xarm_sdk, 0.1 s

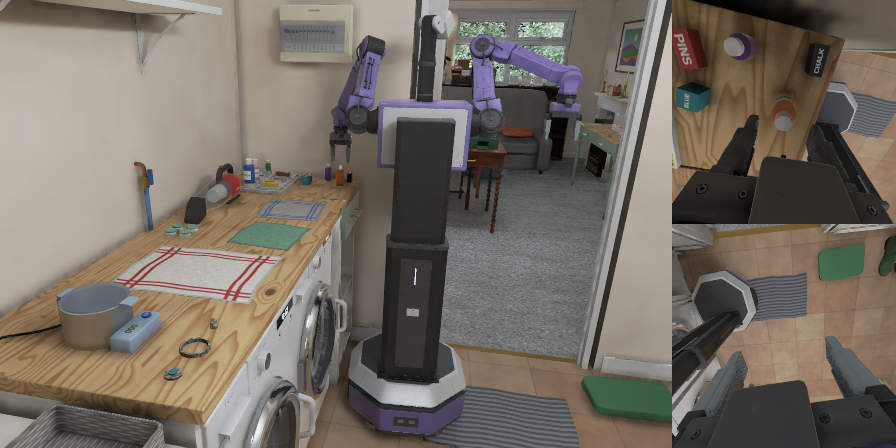R 76 -516 1210, 0 0 -100, 0 -100 0, 94. L 347 344 1030, 0 0 -100, -7 -100 0, 58. Base. Camera -1886 112 1509, 94 10 -33, 11 -99 1
right.set_servo_cartesian([75.5, -515.8, 1209.7, -180.0, 0.0, 0.0])
right.set_gripper_position(850)
left.set_servo_cartesian([347.3, 343.8, 1030.4, -179.8, 0.0, -3.9])
left.set_gripper_position(526)
base.move(0.0, 0.0, 0.0)

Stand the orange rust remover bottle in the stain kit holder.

right.set_servo_cartesian([75.9, -515.4, 1209.8, -180.0, 0.0, 0.0])
left.set_servo_cartesian([347.3, 344.6, 1009.1, -179.8, 0.0, -4.0])
base.move(-0.1, 0.0, 0.0)
